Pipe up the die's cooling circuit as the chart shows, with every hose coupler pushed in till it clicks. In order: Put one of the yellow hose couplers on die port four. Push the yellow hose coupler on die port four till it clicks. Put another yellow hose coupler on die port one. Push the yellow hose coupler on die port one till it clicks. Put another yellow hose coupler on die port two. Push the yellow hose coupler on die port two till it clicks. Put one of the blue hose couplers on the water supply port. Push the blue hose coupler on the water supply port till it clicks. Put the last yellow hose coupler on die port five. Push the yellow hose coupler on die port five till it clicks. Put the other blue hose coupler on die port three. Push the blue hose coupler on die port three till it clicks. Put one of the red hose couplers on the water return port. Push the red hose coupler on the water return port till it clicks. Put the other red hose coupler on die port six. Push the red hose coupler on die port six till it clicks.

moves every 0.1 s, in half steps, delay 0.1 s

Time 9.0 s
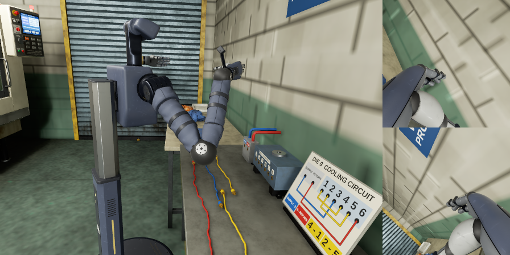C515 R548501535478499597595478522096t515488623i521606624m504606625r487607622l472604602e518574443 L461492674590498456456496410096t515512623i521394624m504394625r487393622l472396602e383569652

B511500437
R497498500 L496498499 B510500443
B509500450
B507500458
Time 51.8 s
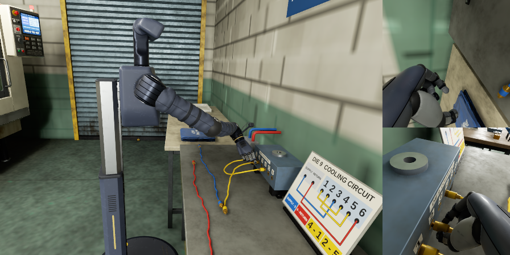C515 R597628551549587504507500400004t516534625i515561625m507545562r490543555l478542551e530569510 L525609657495569572400501492020t515477624i515429625m506457574r490460566l479461560e438563666

R507498501e504490504
R506498500e504490504
R504500498e503492503
R504500498t504518494i503482493e501496501
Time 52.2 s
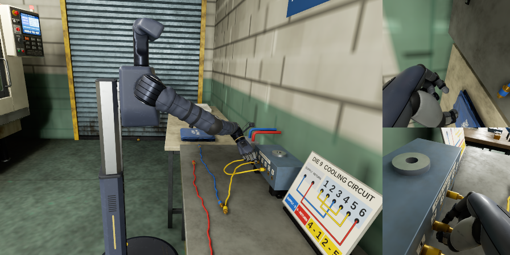C515 R598628551549587504507500400004t516534625i515561625m507545562r490543555l478542551e531567511 L525609657495569572400501492020t515477624i515429625m506457574r490460566l479461560e438563666

Rt504521492i504479492
Rt504524491i504477490 L500500500
Rt504523491i504477491
R506500500t502510497i502489497 L500506500
R507500498t500499500i500501500 L500514500
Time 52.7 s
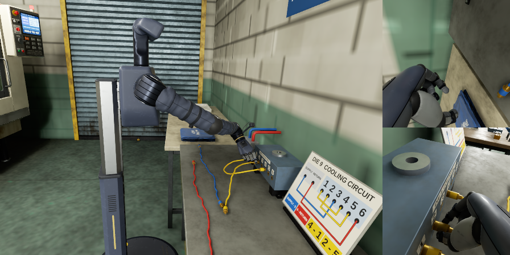C515 R598628551549587504507500400004t516534625i515561625m507545562r490543555l478542551e531566511 L525609657495569572400501492020t515477624i515429625m506457574r490460566l479461560e438563666

Rt500498500i500502500 L501520499
R506500500t501497500i500503500 L503524500
R500500500t501496500i500503500 L503528500499500501500
R496500499t500495500i499504500m500500502r500499502l500499501 L500530500
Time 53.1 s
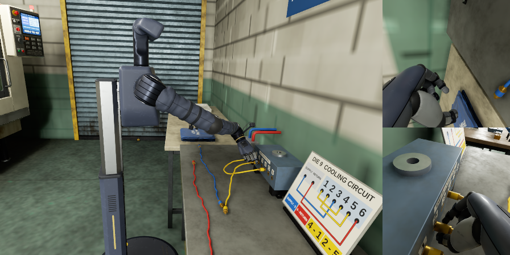C515 R599628551549587504507500400008t515531625i515563625m507545562r490543555l478542551e531566511 L525613657495569572400501492020t515477624i515429625m506457574r490460566l479461560e438564666

R482502496i499501500m500499507r500498506l501498505 L499532499
R466504495t499504500i500498500m500499511r500498510l501497509 L499536499499500499500
R469504495t499507500i500495500 L500536500
R483504498i501494500 L500536500
